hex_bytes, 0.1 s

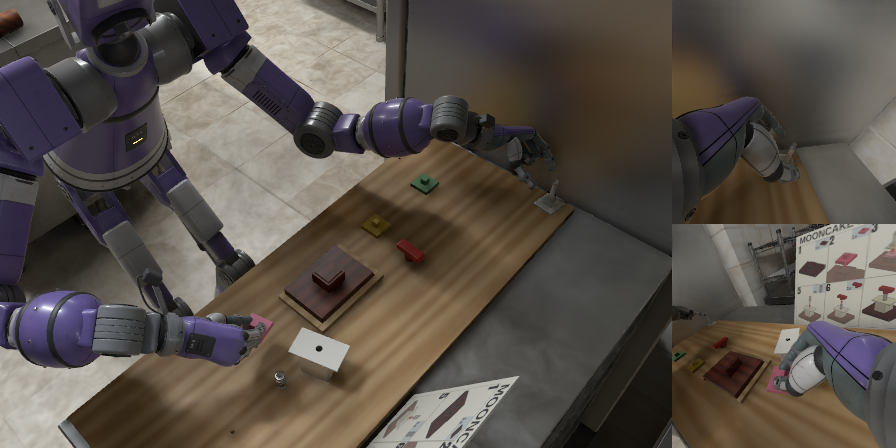R -180 878 553, 38 67 64, 86 0 -52, 2, tips 16 34 124, 16 59 125, 6 44 66, -10 42 58. L 367 876 887, 54 64 -55, -71 0 -70, 34, tips 15 -13 124, 15 -80 125, 6 -44 74, -10 -40 66. Base. Camera 973, -3 75 66, 100 5 0

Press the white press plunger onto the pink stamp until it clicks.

8E683A8BB7CF7F4835FFF8018108008007F280280080D80480080C7EB800800800800800800A56800800800800800800800800800800800800800800800
